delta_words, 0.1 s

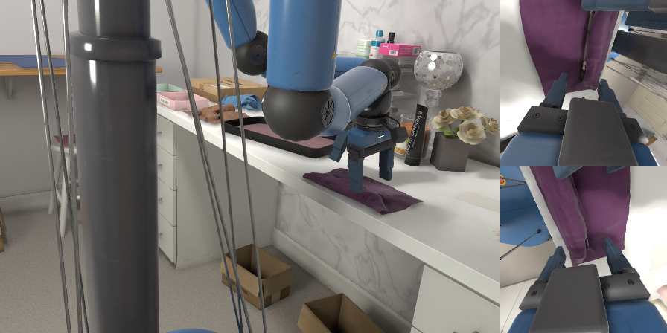R 282 326 906, 15 98 9, 84 -18 52, 76. L 247 320 1020, -35 91 -22, -78 -41 -47, 60. Base. Camera 1126, 2 32 95, 100 -6 0

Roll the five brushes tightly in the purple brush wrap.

R left 1 up 1 near 1 tipnear 1 tipleft 1 L left 7 near 5 tipaway 4 tipright 6 open 16 B500500500
